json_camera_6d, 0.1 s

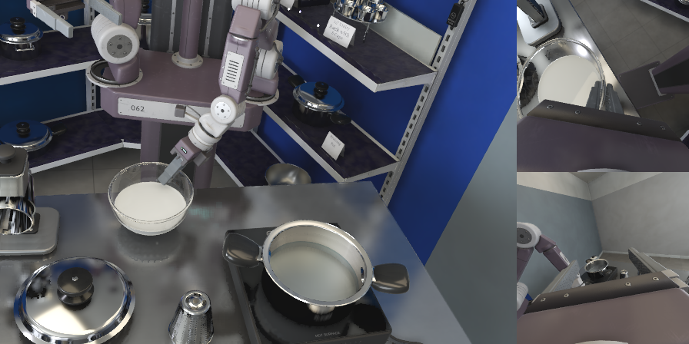R -336 -302 1112, 75 55 -37, -62 38 -69, 110. L -231 14 1379, -62 62 48, 39 -29 88, 12. Camera 983, 17 -77 -62
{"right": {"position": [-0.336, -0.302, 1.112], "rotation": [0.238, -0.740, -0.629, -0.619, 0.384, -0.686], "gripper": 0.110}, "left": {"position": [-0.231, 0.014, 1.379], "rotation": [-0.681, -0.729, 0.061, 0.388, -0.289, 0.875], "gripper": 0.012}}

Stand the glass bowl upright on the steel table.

{"right": {"position": [-0.336, -0.302, 1.113], "rotation": [0.238, -0.741, -0.628, -0.618, 0.383, -0.686], "gripper": 0.110}, "left": {"position": [-0.229, 0.008, 1.372], "rotation": [-0.676, -0.733, 0.077, 0.378, -0.255, 0.890], "gripper": 0.000}}
